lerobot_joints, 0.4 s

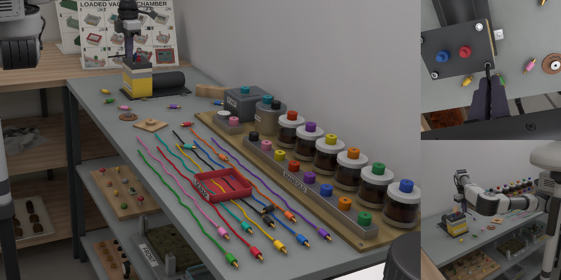R joints -79 101 82 107 77 94 -22, 669 194 166, 0 0 -100, -12 -99 0, 4. Torso joints 651. Base. Camera -174 -1436 680, 54 73 -41, 82 -58 5
{"j1.pos": -79.4, "j2.pos": 101.2, "j3.pos": 82.1, "j4.pos": 107.5, "j5.pos": 77.1, "j6.pos": 93.8, "j7.pos": -22.5, "grip.pos": 3, "t1.pos": 650.7, "forward.pos": 0.0, "left.pos": 0.0, "turn_left.pos": 0.0}

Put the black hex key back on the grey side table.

{"j1.pos": -79.4, "j2.pos": 101.4, "j3.pos": 81.7, "j4.pos": 107.2, "j5.pos": 76.6, "j6.pos": 94.2, "j7.pos": -22.3, "grip.pos": 0, "t1.pos": 650.7, "forward.pos": 0.0, "left.pos": 0.0, "turn_left.pos": 0.0}
